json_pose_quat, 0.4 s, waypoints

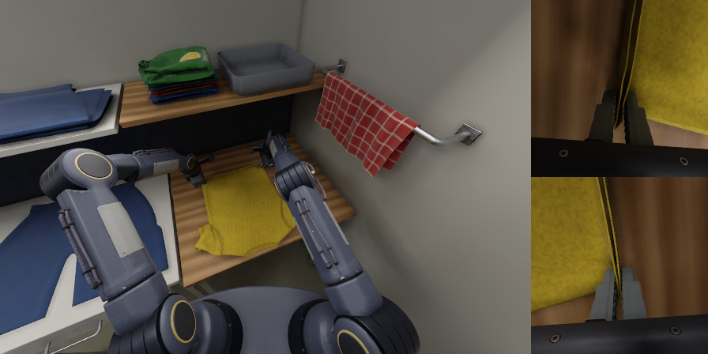R 729 21 784, 28 29 -92, 89 28 36, 5. L 623 288 784, 35 -4 -94, -86 -40 -30, 9. Base. Head 0 49. Camera 53 1 1465, 66 0 -75, 0 -100 0
{"right": {"position": [0.729, 0.021, 0.784], "rotation": [0.033, 0.563, 0.801, 0.203], "gripper": 0.005}, "left": {"position": [0.623, 0.288, 0.784], "rotation": [0.080, -0.822, 0.541, -0.158], "gripper": 0.009}, "base": [0.000, 0.000, 0.000], "head": [-0.001, 0.851]}

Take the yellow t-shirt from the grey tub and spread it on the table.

{"right": {"position": [0.730, 0.022, 0.783], "rotation": [0.036, 0.562, 0.801, 0.205], "gripper": 0.018}, "left": {"position": [0.624, 0.288, 0.783], "rotation": [0.081, -0.822, 0.541, -0.158], "gripper": 0.008}, "head": [0.002, 0.849]}
